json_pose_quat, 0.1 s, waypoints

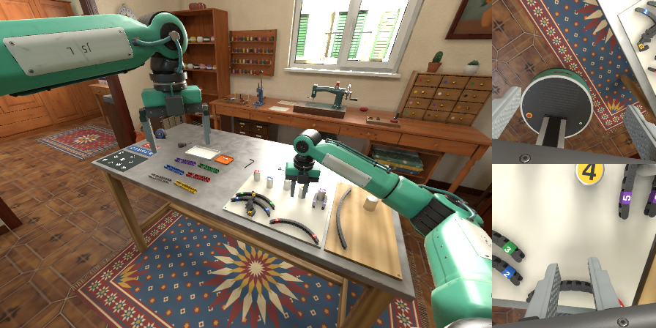R 583 -404 920, 0 0 -100, -50 -86 0, 30. L 574 -31 1192, 0 0 -100, 0 -100 0, 110. Camera 130 -24 1388, 80 -30 -52, -35 -94 0
{"right": {"position": [0.583, -0.404, 0.920], "rotation": [0.000, 0.965, -0.261, -0.002], "gripper": 0.030}, "left": {"position": [0.574, -0.031, 1.192], "rotation": [0.001, 1.000, 0.000, 0.001], "gripper": 0.110}}

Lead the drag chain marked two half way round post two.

{"right": {"position": [0.601, -0.314, 0.908], "rotation": [-0.002, 0.988, -0.156, 0.001]}, "left": {"rotation": [0.000, 1.000, 0.000, 0.001]}}
